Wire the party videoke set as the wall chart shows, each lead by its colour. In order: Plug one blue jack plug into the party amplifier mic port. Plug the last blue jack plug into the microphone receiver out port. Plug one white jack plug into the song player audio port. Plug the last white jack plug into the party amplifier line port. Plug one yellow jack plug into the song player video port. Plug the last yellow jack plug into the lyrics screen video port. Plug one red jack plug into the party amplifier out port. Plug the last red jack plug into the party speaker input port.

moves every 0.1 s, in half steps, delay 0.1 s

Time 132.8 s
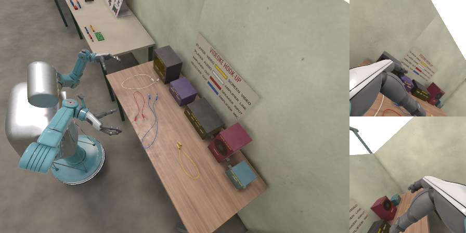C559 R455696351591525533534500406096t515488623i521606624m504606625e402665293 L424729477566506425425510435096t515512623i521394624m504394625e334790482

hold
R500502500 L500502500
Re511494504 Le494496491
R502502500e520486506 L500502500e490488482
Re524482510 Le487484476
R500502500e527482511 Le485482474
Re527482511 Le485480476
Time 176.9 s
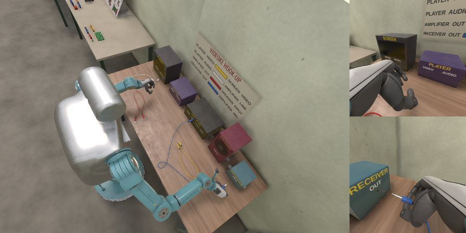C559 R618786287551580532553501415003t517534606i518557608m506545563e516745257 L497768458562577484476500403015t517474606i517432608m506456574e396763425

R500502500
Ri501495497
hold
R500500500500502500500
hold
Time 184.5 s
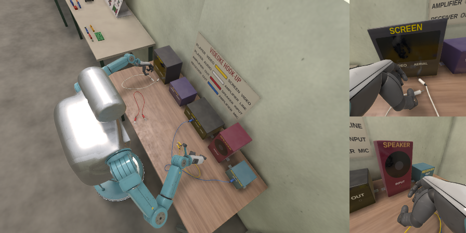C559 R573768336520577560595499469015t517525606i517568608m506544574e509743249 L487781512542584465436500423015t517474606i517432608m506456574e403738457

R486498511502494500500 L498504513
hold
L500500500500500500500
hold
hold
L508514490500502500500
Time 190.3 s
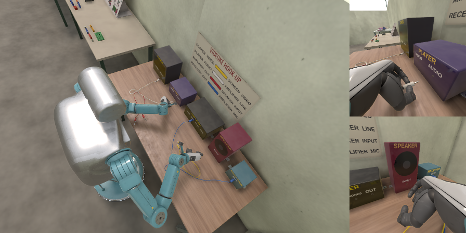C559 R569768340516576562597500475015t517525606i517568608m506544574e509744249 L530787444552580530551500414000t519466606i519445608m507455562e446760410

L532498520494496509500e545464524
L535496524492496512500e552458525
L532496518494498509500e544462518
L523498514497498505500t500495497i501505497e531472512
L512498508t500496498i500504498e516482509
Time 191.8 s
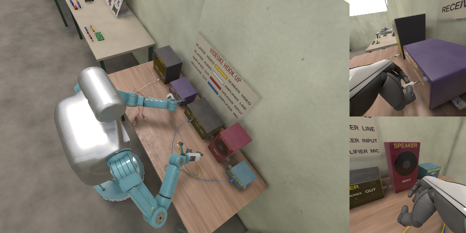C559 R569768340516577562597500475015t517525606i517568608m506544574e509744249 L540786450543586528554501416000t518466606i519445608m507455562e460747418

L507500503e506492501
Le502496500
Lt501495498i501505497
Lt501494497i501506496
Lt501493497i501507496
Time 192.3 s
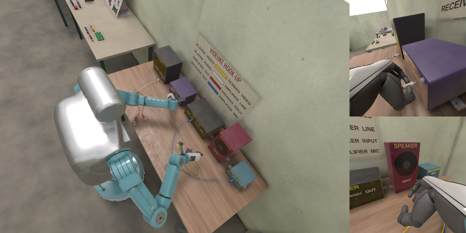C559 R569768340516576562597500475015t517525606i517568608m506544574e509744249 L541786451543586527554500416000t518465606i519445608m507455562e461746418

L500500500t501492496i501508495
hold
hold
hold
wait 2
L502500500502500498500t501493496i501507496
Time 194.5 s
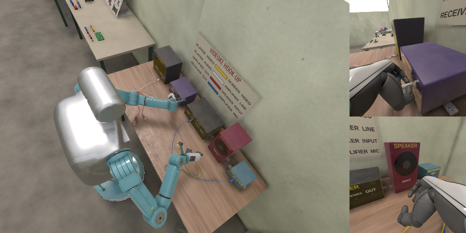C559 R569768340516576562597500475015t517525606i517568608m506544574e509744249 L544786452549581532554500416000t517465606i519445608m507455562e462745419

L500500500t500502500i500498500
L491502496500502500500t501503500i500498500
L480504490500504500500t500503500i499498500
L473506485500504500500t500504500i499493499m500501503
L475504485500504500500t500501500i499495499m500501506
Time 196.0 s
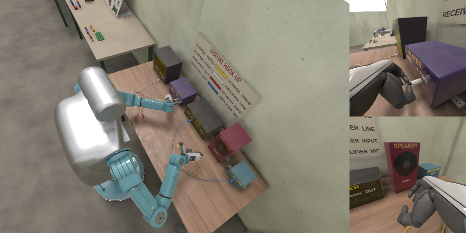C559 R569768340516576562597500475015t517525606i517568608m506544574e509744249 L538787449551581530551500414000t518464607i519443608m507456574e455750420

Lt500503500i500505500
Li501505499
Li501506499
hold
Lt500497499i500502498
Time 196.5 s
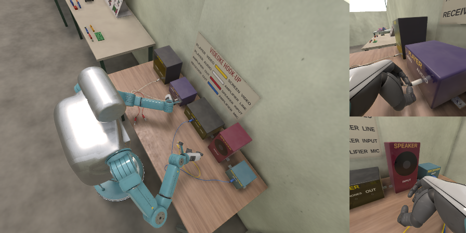C559 R569768340516576562597500475015t517525606i517568608m506544574e509744249 L538787449550581530551500414000t518467607i519448609m507456574e455750420

Lt501493497i501505496m500500498
Lt501490495i502508494m500500497
Lt501490495i502509494m500500497
Lm500500497
Li502509495m500500497
Lm500500497
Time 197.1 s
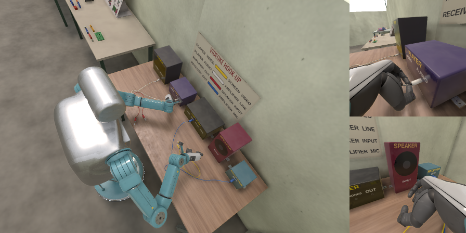C559 R569768340516576562597500475015t517525606i517568608m506544574e509744249 L538787449551581530551500414000t518465606i519449607m507456570e455750420

Lm500500497
Lm500500497
Lm500500497
hold
Lm500499497
hold
L502498502
L504498501
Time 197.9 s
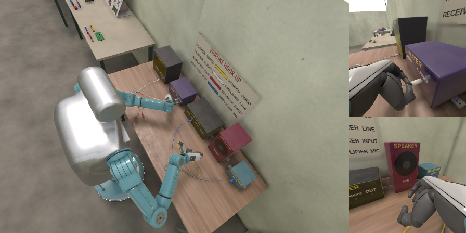C559 R569768340516576562597500475015t517525606i517568608m506544574e509744249 L538787449551581530551500414000t518465606i519449608m507455563e455750420

L507496503
L511496506
L516496507
L518496509
hold
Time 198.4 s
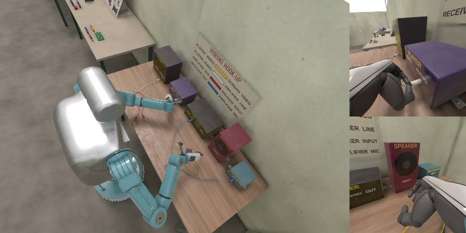C559 R569767340516576562597500475015t517525606i517568608m506544574e509744249 L539787449550581530551500414000t517464605i519449607m507455563e456750420

hold
L509498504
L502500500t501495498i501504497m500500502
L502500500500502500500t500502501i499493500m499500504
L502500500t500506500i498487500m499503508
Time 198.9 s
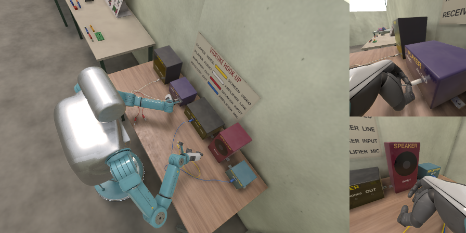C559 R569768340516576562597500475015t517525606i517568608m506544574e509744249 L539787449551581530551500414000t517464605i519448607m507455564e455750420

Lt500507501i498487501m500501509
Lt500506501m500500506
L498498500m500499503
hold
Lm500500501
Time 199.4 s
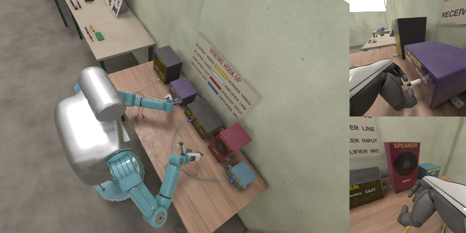C559 R569768340516576562597500475015t517525606i517568608m506544574e509744249 L539786449551581530550500414012t517472607i517434608m506456573e455750420

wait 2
R490502522498506500500 L488482492t500502500i500499500
R479504549496512501500 L477464486
R470504575494518501500 L459452490500508500500e463514532
R463506591494522503500 L444450497500518500500e440518548
R458506600494524503500 L429458512502532498500e407518565
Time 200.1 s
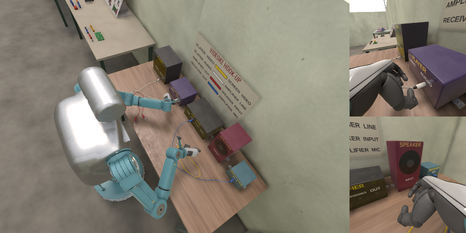C559 R565769349521578559594500467015t517525606i517568608m506544574e509752262 L534780447551581529548500413014t517474607i517433608m506457574e451752423

R457504602493524503500 L419470526501546496500e377512579
R457504602493524503500 L417476532501552496500e357496585
R458506600493526503500 L417480536501554496500e349472584
R458506600494526503500 L417480536499556496500
R457506596494522503500 L419482534499554496500
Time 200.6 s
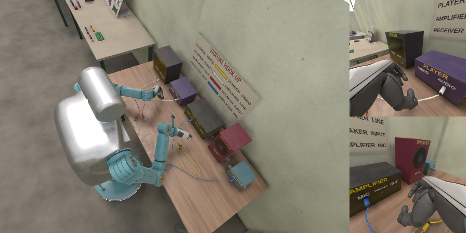C559 R555770376531582548584500446015t517525606i517568608m506544574e507761300 L513771453561579506510500400015t517474607i517432608m506457574e418752444

R466504576494518503500e482478595 L436484527499544496500
R477502551496512503500e498476562 L457488519499530496500
R491502526e504486530 L482494510500516498500
L494498503
hold
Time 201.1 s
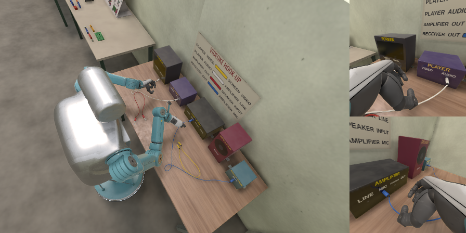C559 R548771393535585540576499434015t517525606i517568608m506544574e504756323 L499768458562577484475500403015t517474607i517432608m506457574e391735457

hold
hold
B500504500
B500512500
B500521500
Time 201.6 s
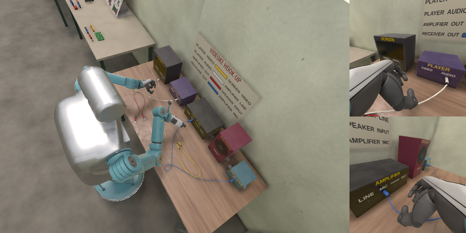C559 R547771393535585540576500435015t517525606i517568608m506544574e504756323 L499768459562577484475500403015t517474607i517432608m506457574e391735458

B500530500
R498500502500502500500 B499537500
B499544500
B500550500
B500555500
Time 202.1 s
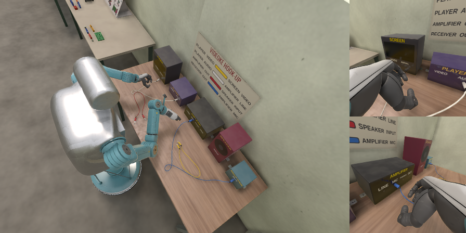C559 R538771408535585540575500434015t517525606i517568608m506544574e494756338 L489768474562577484475500403015t517474607i517432608m506457574e382735473

B499560500
B499563500
B499566500
B500568500
B500568500
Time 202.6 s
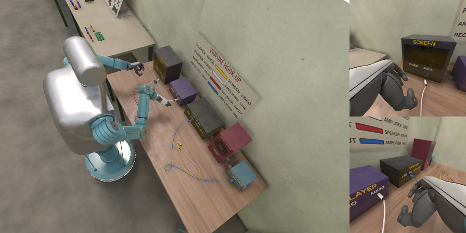C559 R520771438535585540575500434015t517525606i517568608m506544574e477756367 L472768503562577484475500403015t517474607i517432608m506457574e364735502

R500500500 B499567501
B499565501
B499562500
B500559500
B500554500
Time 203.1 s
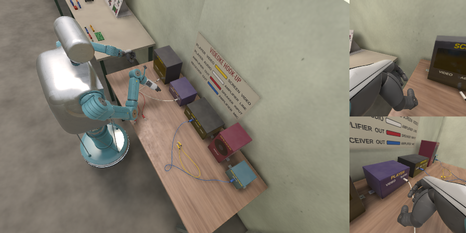C559 R501771470535585540575500434015t517525606i517568608m506544574e457756399 L452768535562577484475500403015t517474607i517432608m506457574e344735533

B500548500
B499542500
B499535500
B500527500
B500519500
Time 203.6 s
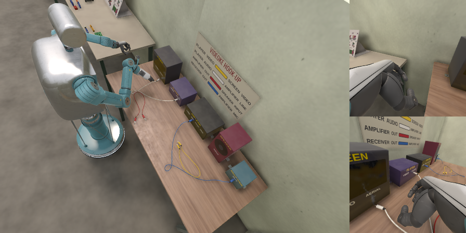C559 R487771492535585540575500434015t517525606i517568608m506544574e444756421 L438768557562577484475500403015t517474607i517432608m506457574e331735556

B500511500
hold
hold
hold
hold
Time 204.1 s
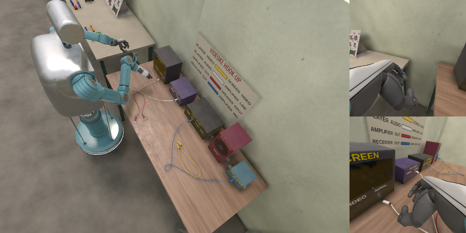C559 R485771497535585540575500434015t517525606i517568608m506544574e441756426 L436768562562577484475500403015t517474607i517432608m506457574e328735560

hold
R512510510e513492502
R526522519e526482507
R540536529e535474512
R549540533e538468517
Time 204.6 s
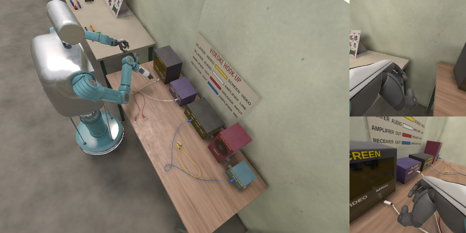C559 R487774499535585540575500434015t517525606i517568608m506544574e444754427 L436768562562577484475500403015t517474607i517432608m506457574e328735560

R542534529e532468516
R531524523500498500500e523474514
R517514513e516482507
R507506507e511490502
Re506496499
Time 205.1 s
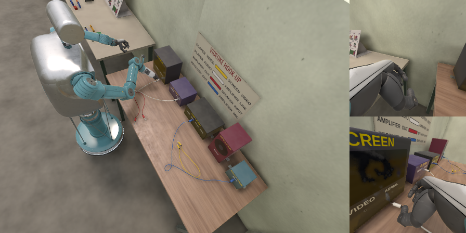C559 R497782505535585540576499435015t517525606i517568608m506544574e451747431 L436768562562577484475500403015t517474607i517432608m506457574e328735560

hold
R500500500
hold
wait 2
R511514506500498500500
R525530512500494500500e509488506
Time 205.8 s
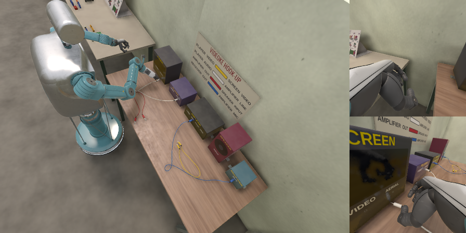C559 R497782505535585540576500435015t517525606i517568608m506544574e452746431 L436768562562577484475500403015t517474607i517432608m506457574e328735560

R532548516500494500500e514478510
R534560516500494502500e513476516
R523554512500494502500e507482515
R511538504e504488511
R504522501e503492506
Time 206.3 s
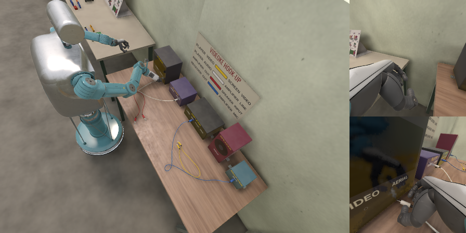C559 R505794509532585542579500439015t517525606i517568608m506544574e454742435 L436768562562577484475500403015t517474607i517432608m506457574e328735560

Re505494503
R500504500500500500500
Re504494499
hold
hold
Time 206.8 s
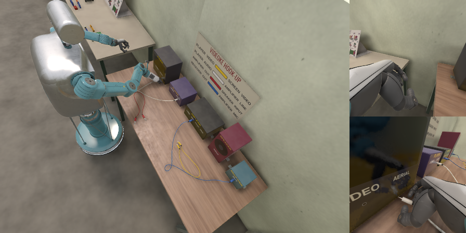C559 R505797509532585542579500439015t517525606i518568608m506544574e455740436 L436768562562577484475500403015t517474607i517432608m506457574e328735560

hold
Rt500505500i500495500
hold
Ri500495500e504494501
Rt500502500i500495500
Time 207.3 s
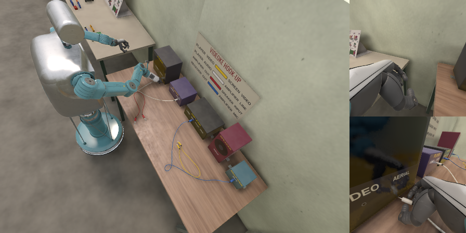C559 R505797509532585542579500439009t517529606i518564608m506544574e455740436 L436768562562577484475500403015t517474607i517432608m506457574e328735560

Rt500502500i501495500
Rt500502500i501495500
Rt500503500i501495500
Rt500504500i500495500
Ri500495500
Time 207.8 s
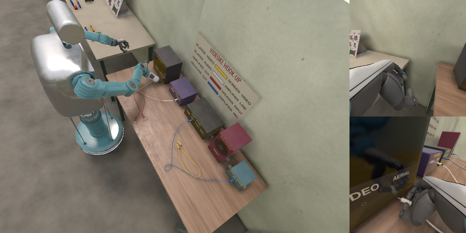C559 R505797509532585542579500439002t518533606i519557608m506544574e456739436 L436768562562577484475500403015t517474607i517432608m506457574e328735560

Rt500500499i500499499
Rt500503498i501496497m500500498
Rt501507496i502493495m500500497
Rt501506497i501495497m500500497
Rt500502499i500497498m500500497
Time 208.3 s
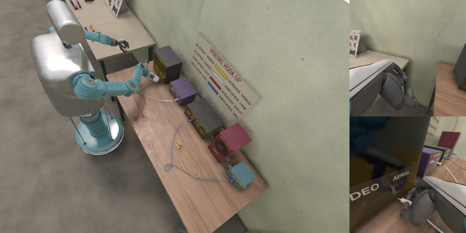C559 R505797509532585542579500439000t518534606i519555607m506544572e456739436 L436768562562577484475500403015t517474607i517432608m506457574e328735560

Rm500500497e506492501
Rm500500497
R500502500m500500497e506492501
Re507492503
Rm500500497
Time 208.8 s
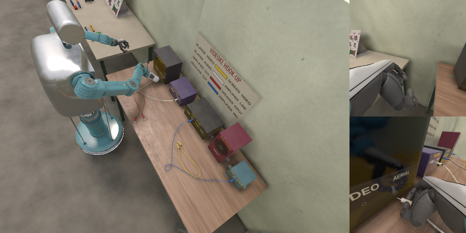C559 R505797509532585542579500439000t518535606i519555607m507544567e457738436 L436768562562577484475500403015t517474607i517432608m506457574e328735560

Rt500502499i501496498m500500497
Rt500503498i501495497
Rt500504498i501494497m500501498
Rt500505497i501493496
Rt501506497
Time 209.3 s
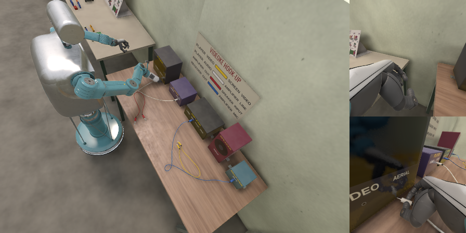C559 R505797509532585542579500439000t518535606i519555607m507545563e457737436 L436768562562577484475500403015t517474607i517432608m506457574e328735560

Ri502492496
R491494494t501508496i502490495
R474478481
R462460461t500505498i500493497
R454448440i501494497e539504429
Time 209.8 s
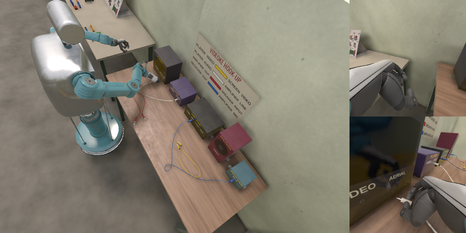C559 R501794506532585542579500439000t518535606i519555608m507545563e459738433 L436768562562577484475500403015t517474607i517432608m506457574e328735560

R458446421502502500500i501493496e541500419
R472450406t501507497e540498411
R492460396500502498500t501508496i502492495e534496404
R512470394500502498500i502491495e531492398
R528478393502502500500e525486395
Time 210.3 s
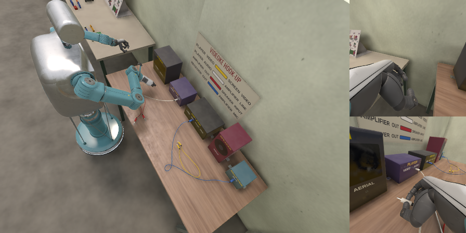C559 R494782483534584543579500438000t518535606i519555608m507545563e469738410 L436768562562577484475500403015t517474607i517432608m506457574e328735560

R539486395502504500500i501491494e518480393
R547494397502504498500t501507496i501492495e510474396
R554500400t500504498i500495497e505470397
R559502403502502498500t500503498e499466402
R561504407502504498500e493464410
